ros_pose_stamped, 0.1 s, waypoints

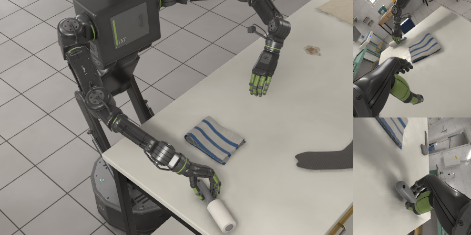R 736 -165 26, 49 -10 -86, 27 96 4, 21, tips 15 28 125, 21 63 126, 4 64 126, -13 63 122, -28 64 109. L 543 262 141, 1 0 -100, -31 95 0, 81, tips 15 1 124, 21 -94 125, 4 -94 125, -12 -95 121, -28 -96 107. Camera 1570 -860 1421, -59 42 -69, 62 78 -6
right_pose: {position: {x: 0.7355, y: -0.1652, z: 0.0263}, orientation: {x: 0.136, y: 0.956, z: -0.015, w: 0.260}}
right_gripper: {position: 0.0207}
right_thumb: {thumb_x: 0.0148, thumb_y: 0.0277, thumb_z: 0.1249}
right_index: {index_x: 0.0210, index_y: 0.0625, index_z: 0.1258}
right_middle: {middle_x: 0.0042, middle_y: 0.0643, middle_z: 0.1261}
right_ring: {ring_x: -0.0129, ring_y: 0.0626, ring_z: 0.1217}
right_little: {little_x: -0.0277, little_y: 0.0640, little_z: 0.1091}
left_pose: {position: {x: 0.5427, y: 0.2625, z: 0.1405}, orientation: {x: -0.158, y: 0.988, z: 0.000, w: 0.005}}
left_gripper: {position: 0.0806}
left_thumb: {thumb_x: 0.0150, thumb_y: 0.0012, thumb_z: 0.1240}
left_index: {index_x: 0.0211, index_y: -0.0943, index_z: 0.1252}
left_middle: {middle_x: 0.0041, middle_y: -0.0945, middle_z: 0.1251}
left_ring: {ring_x: -0.0124, ring_y: -0.0947, ring_z: 0.1214}
left_little: {little_x: -0.0281, little_y: -0.0959, little_z: 0.1067}

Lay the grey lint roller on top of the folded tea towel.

right_pose: {position: {x: 0.7361, y: -0.1660, z: 0.0265}, orientation: {x: 0.142, y: 0.956, z: -0.014, w: 0.257}}
right_gripper: {position: 0.0027}
right_thumb: {thumb_x: 0.0175, thumb_y: 0.0532, thumb_z: 0.1149}
right_index: {index_x: 0.0201, index_y: 0.0489, index_z: 0.1207}
right_middle: {middle_x: 0.0042, middle_y: 0.0570, middle_z: 0.1225}
right_ring: {ring_x: -0.0124, ring_y: 0.0571, ring_z: 0.1212}
right_little: {little_x: -0.0274, little_y: 0.0598, little_z: 0.1091}
left_pose: {position: {x: 0.5420, y: 0.2629, z: 0.1398}, orientation: {x: -0.155, y: 0.988, z: 0.000, w: 0.006}}
left_gripper: {position: 0.0803}
left_thumb: {thumb_x: 0.0153, thumb_y: 0.0013, thumb_z: 0.1243}
left_index: {index_x: 0.0214, index_y: -0.0951, index_z: 0.1252}
left_middle: {middle_x: 0.0041, middle_y: -0.0947, middle_z: 0.1249}
left_ring: {ring_x: -0.0123, ring_y: -0.0948, ring_z: 0.1213}
left_little: {little_x: -0.0277, little_y: -0.0956, little_z: 0.1070}
